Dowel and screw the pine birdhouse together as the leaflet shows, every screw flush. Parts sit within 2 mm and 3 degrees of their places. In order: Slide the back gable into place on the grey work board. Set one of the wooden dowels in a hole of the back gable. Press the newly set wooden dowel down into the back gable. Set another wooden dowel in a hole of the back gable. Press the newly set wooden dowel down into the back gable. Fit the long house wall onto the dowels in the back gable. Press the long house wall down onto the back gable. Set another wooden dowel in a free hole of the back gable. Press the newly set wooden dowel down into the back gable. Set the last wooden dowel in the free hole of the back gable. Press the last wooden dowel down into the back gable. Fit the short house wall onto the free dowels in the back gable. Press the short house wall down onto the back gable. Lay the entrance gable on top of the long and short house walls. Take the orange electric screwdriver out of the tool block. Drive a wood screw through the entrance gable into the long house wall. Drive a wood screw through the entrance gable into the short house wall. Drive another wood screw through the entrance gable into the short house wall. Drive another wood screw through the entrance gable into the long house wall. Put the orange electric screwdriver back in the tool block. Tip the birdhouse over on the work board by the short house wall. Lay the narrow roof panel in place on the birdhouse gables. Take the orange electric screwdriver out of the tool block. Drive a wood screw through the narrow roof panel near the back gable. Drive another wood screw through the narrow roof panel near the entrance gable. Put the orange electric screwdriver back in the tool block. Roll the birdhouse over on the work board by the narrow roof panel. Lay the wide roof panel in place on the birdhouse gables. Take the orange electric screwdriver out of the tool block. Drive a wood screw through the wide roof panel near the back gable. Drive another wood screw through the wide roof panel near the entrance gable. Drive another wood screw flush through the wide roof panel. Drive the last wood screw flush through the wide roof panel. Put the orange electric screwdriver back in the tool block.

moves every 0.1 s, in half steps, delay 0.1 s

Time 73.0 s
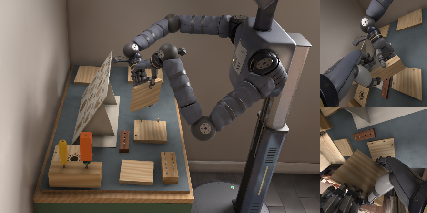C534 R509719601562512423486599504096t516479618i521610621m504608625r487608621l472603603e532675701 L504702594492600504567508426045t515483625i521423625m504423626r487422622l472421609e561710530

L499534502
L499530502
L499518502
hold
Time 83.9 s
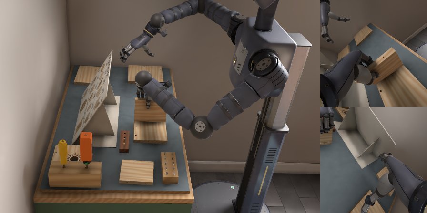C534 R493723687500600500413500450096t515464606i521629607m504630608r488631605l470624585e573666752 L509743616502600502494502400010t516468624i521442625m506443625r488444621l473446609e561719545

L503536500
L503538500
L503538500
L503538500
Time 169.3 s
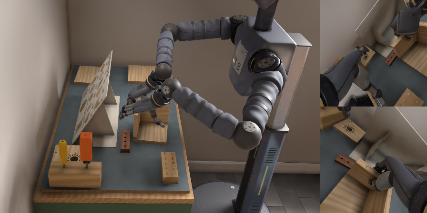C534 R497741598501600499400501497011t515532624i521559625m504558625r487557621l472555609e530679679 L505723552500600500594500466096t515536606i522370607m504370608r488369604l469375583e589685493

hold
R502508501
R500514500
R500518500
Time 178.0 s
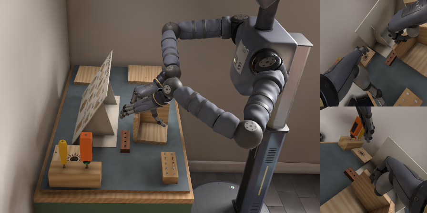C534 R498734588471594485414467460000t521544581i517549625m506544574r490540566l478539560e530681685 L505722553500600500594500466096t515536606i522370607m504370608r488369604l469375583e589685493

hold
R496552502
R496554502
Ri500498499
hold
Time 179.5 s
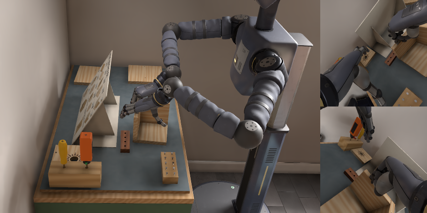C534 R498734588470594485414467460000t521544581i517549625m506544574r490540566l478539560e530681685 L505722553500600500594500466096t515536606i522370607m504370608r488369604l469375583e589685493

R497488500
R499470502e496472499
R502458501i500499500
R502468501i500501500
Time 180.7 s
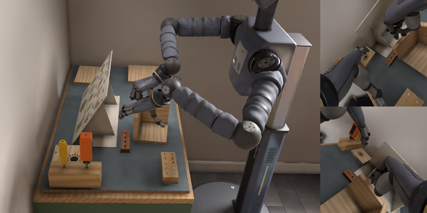C534 R497726588474596488413471459000t521544581i518545624m506544574r490540566l478539560e529675685 L504722552500600500594500466096t515535608i521371609m504370608r488369604l469375583e589685493

Lt502481511i500519511m500519513r500518513l502515515
Lm500515509r500513509l502517515
Lt498493503m500509504r500511506
Ll501507505
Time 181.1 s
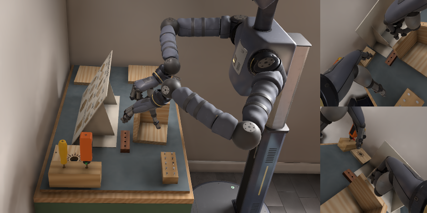C534 R497727588474596488413471459000t521544581i518545624m506544574r490540566l478539560e529675685 L504723552500600500594500466096t517515622i521392623m504390624r488387618l471388597e589685493

Lm500501500l501503502
L490504497500494500500t499493501i500505501m500505500r500506501l501505503
L472510494500486500500t500492501r500505500
L453518490500480500500i500505501m500505500r500505500
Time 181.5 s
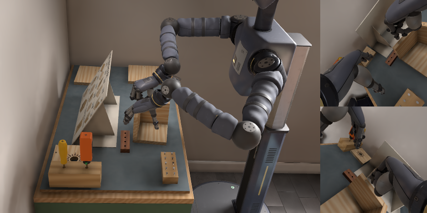C534 R497727588474596488413471459000t521544581i518545624m506544574r490540566l478539560e529675685 L503723552500600500595500467096t515511623i521395624m504395625r488394622l472396602e588686493

L436524486500472500500t500498500i500503500m500501500r500505500l500503502
L427528484500466500500t500494501i500505501m500502500
L425528485499464502500t499500500i500502500m500503500
L433524486499470502500t500501500
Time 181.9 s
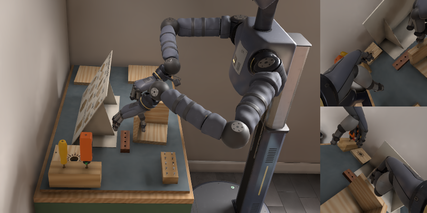C534 R497727588474596488413471459000t521544581i518545624m506544574r490540566l478539560e529675685 L490728549501600501599500487088t515504624i521401625m504399625r488401622l472401605e580690499

L448518490499476502500
L467512494499484502500
hold
hold
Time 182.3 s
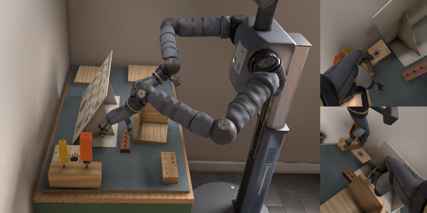C534 R497727588474596488413471459000t521544581i518545624m506544574r490540566l478539560e529675685 L479732547500600500600500506087t515504624i521402625m504402625r488402622l472401605e572693506

hold
hold
L500500500
L501500496 B500500499
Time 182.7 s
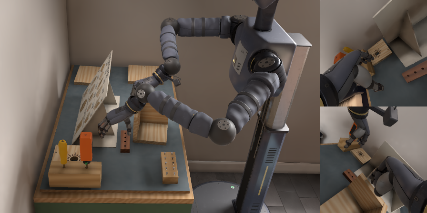C534 R497727588474596488413471459000t521544581i518545624m506544574r490540566l478539560e529675685 L479732547500600500600500506087t515505624i521402625m504402625r488402622l472401605e572693506

R499500504 L502500494500498500500 B500500497
R500500507 L504500495 B500500494
R499500509500502500500 L505500494e502490494 B500500492
R497500510 L506498492500498500500e506490492 B500500490
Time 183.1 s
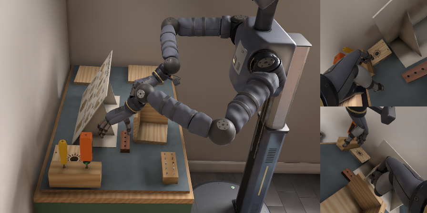C534 R497727591474596488413471461000t521544581i518545624m506544574r490540566l478539560e530675687 L478732547500600500600500506087t515505624i521402625m504402625r488402622l472401605e571693506

R499500509500502500500 L508498486500496500500 B500500488
R499500509 L510502480 B500500486
R500500507500502500500 L513500475500496500500 B500500485
R500498507 L516500472500494500500 B500500483
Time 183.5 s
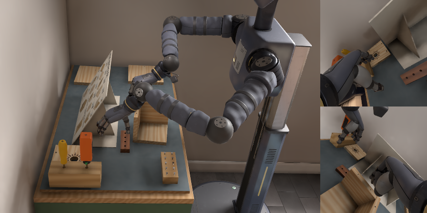C534 R495727598473596490411471465000t521544581i518545624m506544574r490540566l478539560e533675692 L477732549500600500600500504087t515505624i521402625m504402625r488402622l472401605e569691506

R500498507500502500500 L516500467500494500500 B500500481
R499500509 L517498463500494500500 B500500480
R500500507 L520498462500492500500 B500500479
R501500506500502500500 L522500459500492500500 B500500479
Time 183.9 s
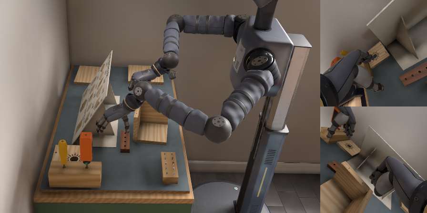C534 R494727608473596491408471472000t521544581i518545624m506544574r490540566l478539560e537675699 L476732551500600500600500503087t515505624i521402625m504402625r488402622l472401605e567691505

R499500504 L523500455498492499500 B500500478
R500500503 L522500452498492499500 B500500477
R500500503 L522500452500492500500 B500500476
R500500503 L524500453500490500500 B500500477
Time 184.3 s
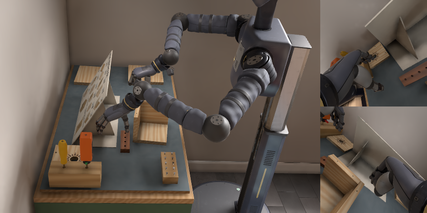C534 R493727619472596494407471479000t521544581i518545624m506544574r490540566l478539560e542675706 L476732552500600500600500503087t515505624i521402625m504402625r488402622l472401605e566689504

L525500452501490498500 B500500477
L524500450500492500500 B500500477
L524500450500492500500 B500500478
L524500450500490500500 B500500479
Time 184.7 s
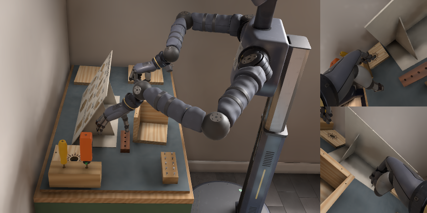C534 R493727629472596496405471486000t521544581i518545624m506544574r490540566l478539560e549675712 L476732552500600500600500503087t515505624i521402625m504402625r488402622l472401605e565686503

R500500497 L522498452500490500500 B500500479
L523500455500492500500 B500500480
R501500496 L522500456500492500500 B500500482
R499498494 L522500456500492500500 B500500484
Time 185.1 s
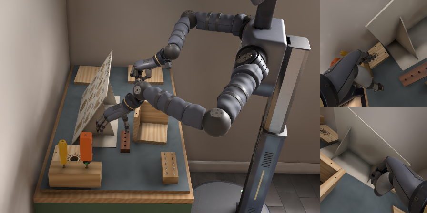C534 R494727637472596497405471492000t521544581i518545624m506544574r490540566l478539560e554675717 L476732551500600500600500503087t515505624i521402625m504402625r488402622l472401605e565681502

R500498493500498500500 L519498460500492500500 B500500485
R500500493 L517500466500494500500 B500500487
R499500494 L515500469500494500500 B500500488
R499500494500498500500 L516500472 B500500490
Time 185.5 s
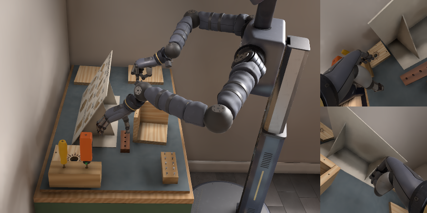C534 R494727642472596498404471495000t521544581i518545624m506544574r490540566l478539560e558675720 L477732550499600500600501504087t515505624i521402625m504402625r488402622l472401605e565677501

R499500492 L513500475501496498500 B500500493
R500500490500498500500 L511500478 B500500496
R498500489 L507500483500496500500 B500500497
R500500490502498501500 L507500487
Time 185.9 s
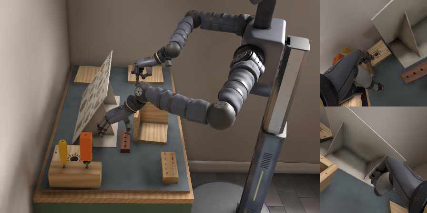C534 R494727643472596498404472496000t521544581i518545624m506544574r490540566l478539560e560676720 L478732547500600501600500505087t515505624i521402625m504402625r488402622l472401605e567673500

R500500493 L504500491
R499500494500498500500 L505500494498498499500
hold
L500500500500500500500
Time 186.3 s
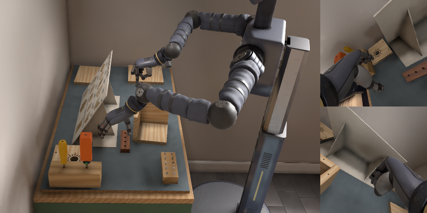C534 R494727642471596499404471494000t521544581i518545624m506544574r490540566l478539560e560676719 L479732546500600500600500507087t515505624i521402625m504402625r488402622l472401605e567672499

L501498498
hold
L500500500
L499500502
hold
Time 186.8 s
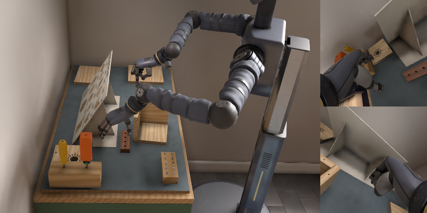C534 R494727641471596499404471494000t521544581i518545624m506544574r490540566l478539560e560676719 L479732546500600500600500507087t515505624i521402625m504402625r488402622l472401605e568671499

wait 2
R500498500e500502500 Le501506498
Re499506502 Le503510500
Re499508502 L501498498e503514500
Re499508502 Le504516498
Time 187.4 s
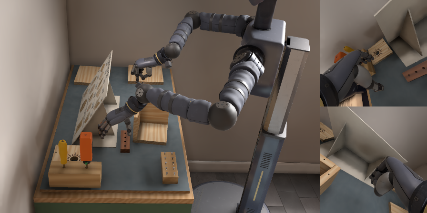C534 R494727641471596498404471494000t521544581i518545624m506544574r490540566l478539560e560677719 L479732546500600500600500507087t515505624i521402625m504402625r488402622l472401605e568673499

Re499510502 Le503520500
Re499512502 Le501524498
Re499512502 Le501528498
Re500514503 Le501532498
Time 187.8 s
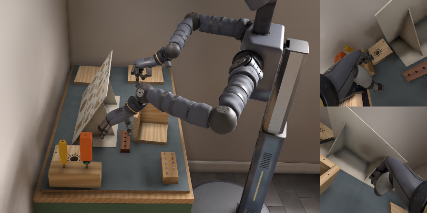C534 R494727641471596499404471494000t521544581i518545624m506544574r490540566l478539560e559679720 L479732545500600500600500507087t515505624i521402625m504402625r488402622l472401605e568677499

Re500516503 Le500534500
Re500516503 Le500536500
Re500516500 Le499538502
Re500518500 Le497540500
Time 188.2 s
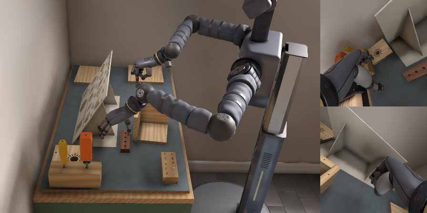C534 R494727641471596499404471494000t521544581i518545624m506544574r490540566l478539560e559683720 L479732545500600500600500507087t515505624i521402625m504402625r488402622l472401605e569687499

R500498500e502518501 Le496540502
Re502518501 Le496540502
Re500518500 Le493540503
Re501516498 Le493538503
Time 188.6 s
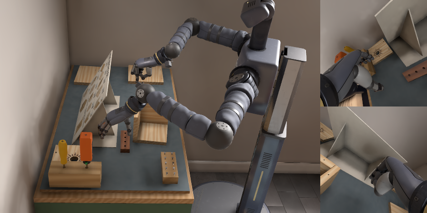C534 R494727641471596499404471494000t521544581i518545624m506544574r490540566l478539560e560686720 L479732545500600500600500507087t515505624i521402625m504402625r488402622l472401605e568693499

Re501516498 Le492538504
Re501518498 Le492538504
Re501516498 Le490536503
Re501516498 Le489536505
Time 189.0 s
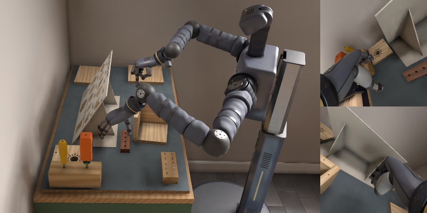C534 R494726641471596499404471494000t521544581i518545624m506544574r490540566l478539560e560690720 L479732545500600500600500507087t515505624i521402625m504402625r488402622l472401605e567702500

R502500501e501516498 L500500503e489536505
Re503514500 Le489532505
Re502514497 Le489532505
R500500500e502512497 L500500500e492526504
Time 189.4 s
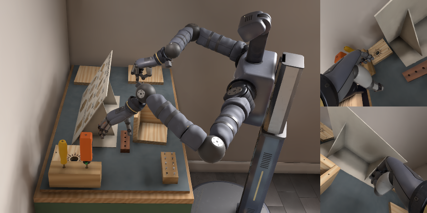C534 R494727641471596499404471494000t521544581i518545624m506544574r490540566l478539560e560694720 L479732546500600500600500507087t515505624i521402625m504402625r488402622l472401605e564709501

Re501508498 Le494518505
hold
hold
hold
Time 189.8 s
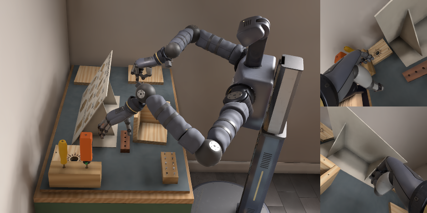C534 R494726641471596499404471494000t521544581i518545624m506544574r490540566l478539560e561695719 L479732546500600500600500507087t515505624i521402625m504402625r488402622l472401605e563714502

hold
R515498513502494494500 L478502496
R533494529502488487500 L452502495
R546490546503484482500 L428500497
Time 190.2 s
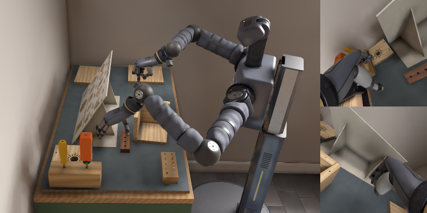C534 R497726643474597499404474491000t521544581i518545624m506544574r490540566l478539560e561695721 L475732545500600500600500507087t515505624i521402625m504402625r488402622l472401605e561714502

R558490557504480478500 L412500496
R564488559504478474500 L400502492
R562488555504478474500 L395502491
R550490544504482481500 L398510491
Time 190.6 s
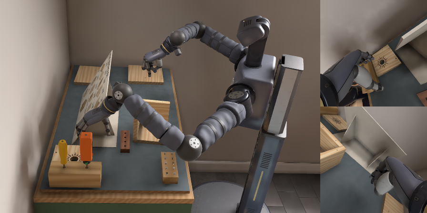C534 R510724655491600499403491476000t521544581i518545624m506544574r490540566l478539560e569694733 L455732543501600500600499506087t515505624i521402625m504402625r488402622l472401605e547719513

R537494531503488485500 L404520492499502502500
R518496516501494491500 L417532492
R505498504 L431544492499500502500
L447554494
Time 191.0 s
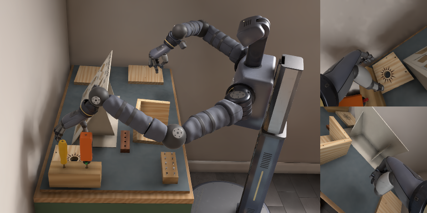C534 R517722661500600500405500469000t521544581i518545624m506544574r490540566l478539560e575694739 L436738542501600500600499505087t515505624i521402625m504402625r488402622l472401605e533719528

L461560496
L470562498
L474560498
L477554498
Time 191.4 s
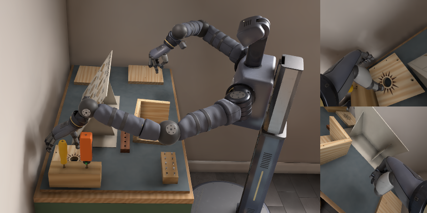C534 R517723661500600500405500469000t521544581i518545624m506544574r490540566l478539560e575694739 L427751541501600500600499506087t515505624i521402625m504402625r488402622l472401605e529720536

L481544499
L490524500
R502500501
hold
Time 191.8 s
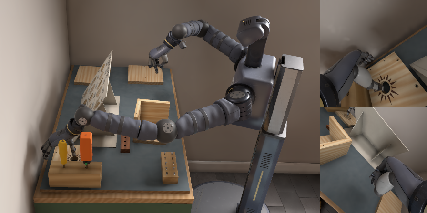C534 R517723661500600500405500469000t521544581i518545624m506544574r490540566l478539560e575694739 L424759541501600500600499506087t515505624i521402625m504402625r488402622l472401605e527722540

hold
L498512499
L496526499
L497528500
